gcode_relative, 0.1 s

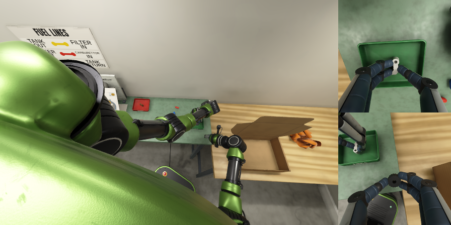R 495 -45 74, 43 18 -88, 46 -89 4, 18, tips 0 -21 145, 12 15 146, -12 14 146. L 551 113 27, 1 0 -100, -38 93 0, 8, tips 0 14 144, 12 -11 146, -12 -11 147. Base. Head 33 61. Camera 89 35 954, 40 26 -88, 55 -83 0

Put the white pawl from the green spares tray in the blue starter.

T1 G91 G1 X0.0 Y0.0 Z0.0 A0.0 B0.0 C0.0 S3.4
T2 G91 G1 X-2.4 Y1.2 Z11.9 A-1.0 B-2.5 C5.7 S0.0
